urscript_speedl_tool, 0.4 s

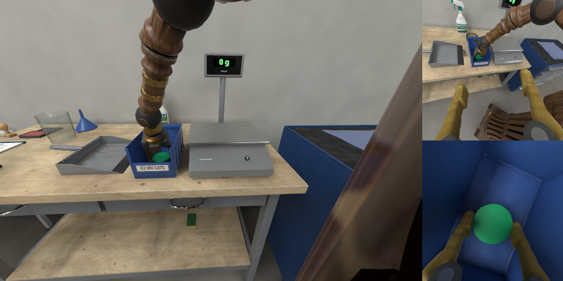R -199 316 485, -7 93 36, 98 0 20, 69. L -244 -22 77, 31 53 79, 90 -42 -7, 100. Camera 1245, 1 44 90, 100 -1 0

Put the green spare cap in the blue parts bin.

speedl(in_tool([-0.001, 0.000, 0.002, -0.01, -0.01, 0.01]), a=5) # right
rq_move(44) # right
speedl(in_tool([0.000, 0.000, 0.000, 0.00, 0.00, 0.00]), a=5) # left
rq_move(0) # left
